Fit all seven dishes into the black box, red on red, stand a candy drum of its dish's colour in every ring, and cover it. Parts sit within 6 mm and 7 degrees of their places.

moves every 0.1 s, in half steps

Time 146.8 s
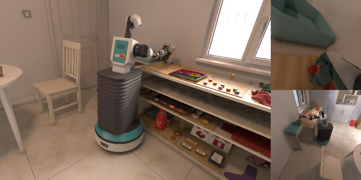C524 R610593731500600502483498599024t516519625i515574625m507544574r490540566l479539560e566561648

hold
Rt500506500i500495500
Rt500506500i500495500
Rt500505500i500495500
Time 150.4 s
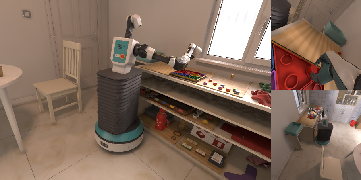C524 R637586627499600501436498577014t515528624i515568625m507545565r490542558l479541552e601561557

hold
R496496498
hold
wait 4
R497500497
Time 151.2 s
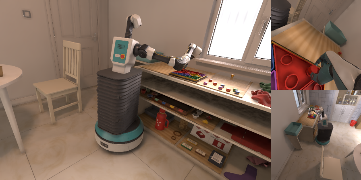C524 R637586627499600502436498577014t515528624i515568625m507545565r490542558l479541552e601561557

R497502497
R497508497
R497510500
R497510500
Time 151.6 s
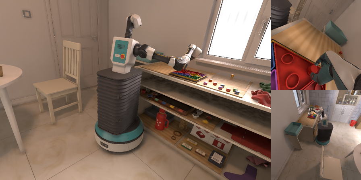C524 R637588626499600501436498577014t515528624i515568625m507545565r490542558l479541552e601561556

R497508500
R496506498
R496502498
hold
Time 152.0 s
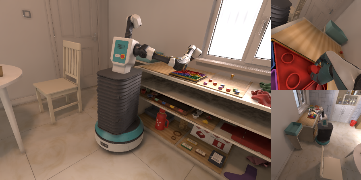C524 R637590626499600501436498577014t515527624i515568625m507545565r490542558l479541552e601561555

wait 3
Rt500503499i500497499
R496494498t500501500i500499500
Rt500498500i500502500
R496490498t500496500i500504500
R499482498t500493500i500506500m500499502r500500502l500500502
